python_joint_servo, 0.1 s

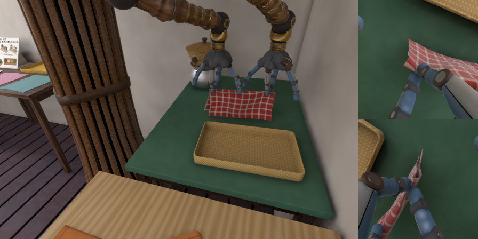R joints -44 59 -83 48 62 -74 -20, 344 450 165, -1 0 -100, -40 92 0, 0, tips 0 -28 178, 116 0 177, 0 -10 174, -115 0 177. L joints -7 73 120 89 -72 -61 10, 537 589 166, -1 0 -100, 19 -98 0, 0, tips 0 12 183, 116 0 177, 0 -6 182, -116 0 177. Torso joints 655. Base. Camera 975 -224 565, -69 49 -54, 60 80 -6
right.servo_j([-0.764, 1.023, -1.457, 0.831, 1.087, -1.287, -0.346])
right.gripper.move(0.000)
right.move_thumb(0.000, -0.028, 0.178)
right.move_index(0.116, 0.000, 0.177)
right.move_middle(0.000, -0.010, 0.174)
right.move_ring(-0.115, 0.000, 0.177)
left.servo_j([-0.114, 1.276, 2.092, 1.546, -1.252, -1.060, 0.173])
left.gripper.move(0.000)
left.move_thumb(0.000, 0.012, 0.183)
left.move_index(0.116, 0.000, 0.177)
left.move_middle(0.000, -0.006, 0.182)
left.move_ring(-0.116, 0.000, 0.177)
torso.move(0.655)
base.move(0.000, 0.000, 0.000)

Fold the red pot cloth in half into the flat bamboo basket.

right.servo_j([-0.801, 1.041, -1.427, 0.713, 1.108, -1.259, -0.439])
right.move_thumb(0.000, -0.009, 0.168)
right.move_index(0.117, 0.000, 0.177)
right.move_middle(0.000, -0.030, 0.159)
left.servo_j([-0.088, 1.276, 2.073, 1.468, -1.282, -1.056, 0.207])
left.move_thumb(0.000, -0.019, 0.165)
left.move_middle(0.000, 0.030, 0.159)
left.move_ring(-0.116, 0.000, 0.176)
torso.move(0.656)
